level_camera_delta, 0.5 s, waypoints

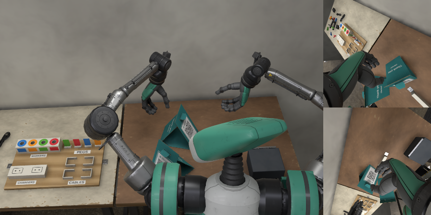R 170 1027 1113, -88 43 21, 43 90 -8, 41, tips 15 19 124, 21 75 125, 4 75 125, -12 75 122, -28 77 109. L -73 1055 1105, 38 90 -21, 88 -42 -21, 41, tips 15 -19 124, 21 -75 125, 4 -74 125, -13 -75 121, -27 -76 110. Base. Camera 1247, -5 69 72, 100 7 0

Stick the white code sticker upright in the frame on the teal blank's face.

R500500500500500500501t500500500i500500500m500500500r500500500l500500500 L440488494500500500501t500500500i500500500m500500500r500500500l500498500 B500501501
